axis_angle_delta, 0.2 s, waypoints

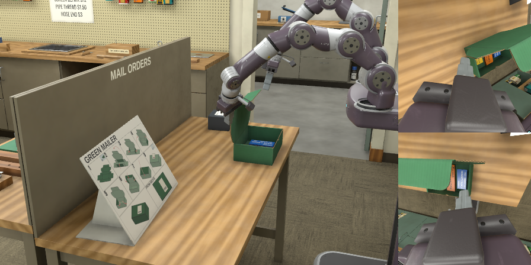R 508 -153 261, 18 26 -95, 23 -95 -22, 0. L 584 215 209, 17 -47 -87, -49 -80 33, 0. Base. Camera 146 1825 752, 31 -89 -34, -95 -33 -1

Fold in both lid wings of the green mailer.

right position: 1.2 -3.2 -0.5; rotation: 0.48 -0.31 0.82 8.5; gripper: 0.0
left position: 0.0 0.0 0.0
base: 0.0 0.0 0.0
